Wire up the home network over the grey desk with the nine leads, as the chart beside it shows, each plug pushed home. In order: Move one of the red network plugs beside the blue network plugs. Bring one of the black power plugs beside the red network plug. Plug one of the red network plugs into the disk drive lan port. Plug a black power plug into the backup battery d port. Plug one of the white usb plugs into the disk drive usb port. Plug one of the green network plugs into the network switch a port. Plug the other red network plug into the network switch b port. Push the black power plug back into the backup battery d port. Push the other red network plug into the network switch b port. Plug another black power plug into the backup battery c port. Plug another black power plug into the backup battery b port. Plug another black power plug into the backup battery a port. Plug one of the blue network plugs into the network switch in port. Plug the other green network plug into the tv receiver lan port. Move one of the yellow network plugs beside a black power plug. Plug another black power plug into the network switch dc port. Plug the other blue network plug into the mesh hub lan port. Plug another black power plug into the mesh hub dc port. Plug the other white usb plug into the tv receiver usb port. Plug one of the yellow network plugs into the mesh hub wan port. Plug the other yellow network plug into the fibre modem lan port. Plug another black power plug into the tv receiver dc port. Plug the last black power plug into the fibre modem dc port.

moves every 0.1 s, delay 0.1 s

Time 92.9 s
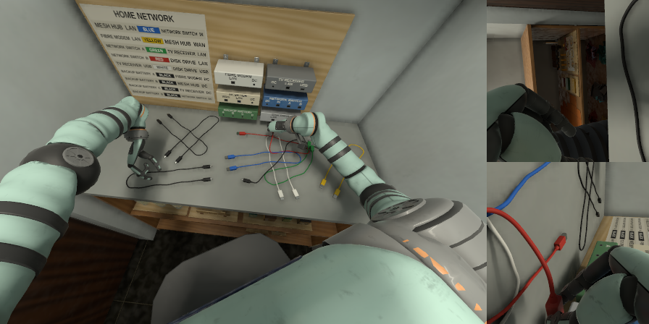C556 R537628379505576565400499509004t511526605i514548607m506537556e597603289 L429623319558575469547500589016t512481605i513441605m506464563e427563285 E478550

R500495509500500504500
R500495510500499504500
R500496509501499504500
R500496508
R500497506
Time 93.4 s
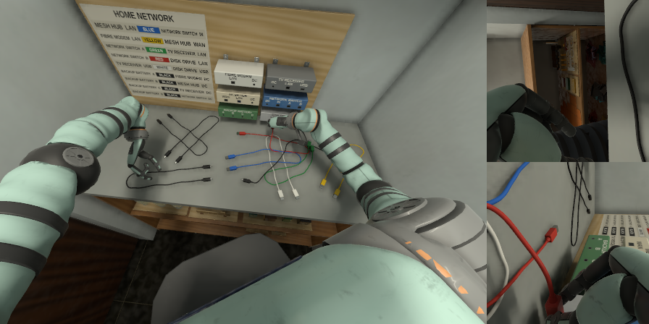C556 R537626384500575566401493508004t511526605i514548607m506537556e595602292 L429623319558575469547500589016t512481605i513441605m506464563e427563285 E478550

R500498504500500500500
R500498502
R500498501
R500498502
R500498502
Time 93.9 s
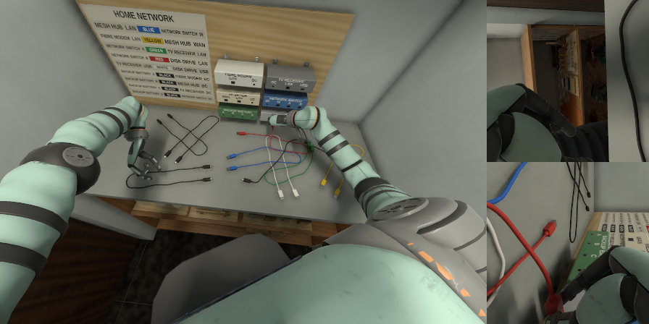C556 R537626386500576565401492508004t511526605i514548607m506537556e594602294 L429623319558575469547500589016t512481605i513441605m506464563e427563285 E478550

R500498503t500511497i501490497
Rt500513496i501489496
Rt499514496i501488496m500501499
Rt500514496i502487496m500501498
Rt500515495i502486495
